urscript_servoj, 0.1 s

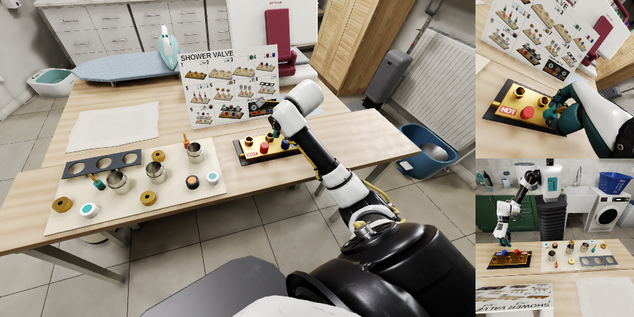R joints 13 42 115 23 -91 38, 472 -426 143, 0 0 -100, 90 -44 0, 16, tips 14 32 124, 23 62 125, 6 64 125, -10 42 56, -22 42 51. Torso joints 335. Base. Camera 80 -43 630, 54 -32 -78, -48 -88 2
servoj([0.2333, 0.7291, 2.0137, 0.4034, -1.5863, 0.6673])
rq_move(211)
set_thumb([0.014, 0.032, 0.124])
set_index([0.023, 0.062, 0.125])
set_middle([0.006, 0.064, 0.125])
set_ring([-0.010, 0.042, 0.056])
set_little([-0.022, 0.042, 0.051])
set_torso([0.335])
set_base([0.000, 0.000, 0.0000])

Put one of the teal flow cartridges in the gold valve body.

servoj([0.2282, 0.7618, 1.9850, 0.4341, -1.5490, 0.6662])
rq_move(250)
set_thumb([0.016, 0.046, 0.119])
set_index([0.022, 0.055, 0.123])
set_middle([0.006, 0.056, 0.122])
set_ring([-0.011, 0.043, 0.056])
set_base([0.000, 0.000, -0.0017])
